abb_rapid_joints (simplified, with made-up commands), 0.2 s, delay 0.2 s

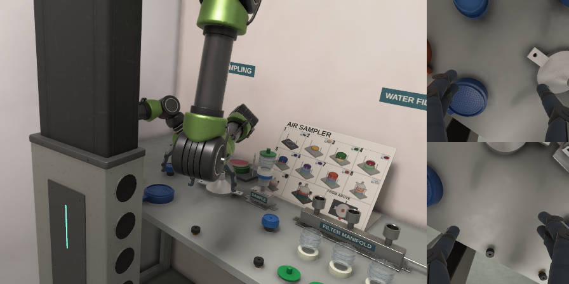R joints -11 -21 119 40 -108 81, 287 -114 104, 0 0 -100, 49 -87 0, 122, tips 0 -70 145, 12 69 147, -12 69 147. L joints -21 -17 113 25 -64 138, 372 64 83, 0 0 -100, 53 -85 0, 122, tips 0 70 146, 12 -69 146, -12 -69 147. Torso joints 787. Base. Camera -649 -621 582, 83 46 -30, 51 -86 9
T_ROB_R: MoveAbsJ [-10.5,-20.9,119.4,40.1,-108.5,80.9], v10, fine, tool0;
T_ROB_R: g_MoveTo 121.6;
T_ROB_R: Set_thumb [0.0,-69.7,145.4];
T_ROB_R: Set_index [11.5,69.0,146.7];
T_ROB_R: Set_middle [-11.5,69.0,146.7];
T_ROB_L: MoveAbsJ [-21.0,-16.9,112.9,25.4,-64.4,138.0], v10, fine, tool0;
T_ROB_L: g_MoveTo 122.3;
T_ROB_L: Set_thumb [0.0,70.3,145.5];
T_ROB_L: Set_index [11.5,-69.3,146.5];
T_ROB_L: Set_middle [-11.5,-68.8,146.6];
Set_torso [786.5];
Set_base [0.0,0.0,0.0];

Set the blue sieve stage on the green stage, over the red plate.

T_ROB_R: g_MoveTo 121.3;
T_ROB_R: Set_thumb [0.0,-69.8,145.3];
T_ROB_R: Set_index [11.5,69.0,146.6];
T_ROB_R: Set_middle [-11.5,69.0,146.6];
T_ROB_L: MoveAbsJ [-25.4,-31.4,119.6,28.0,-58.3,132.9], v300, fine, tool0;
T_ROB_L: g_MoveTo 121.9;
T_ROB_L: Set_thumb [0.0,70.6,145.4];
T_ROB_L: Set_index [11.5,-69.3,146.6];
T_ROB_L: Set_middle [-11.5,-68.7,146.7];
Set_base [-0.1,0.1,0.0];
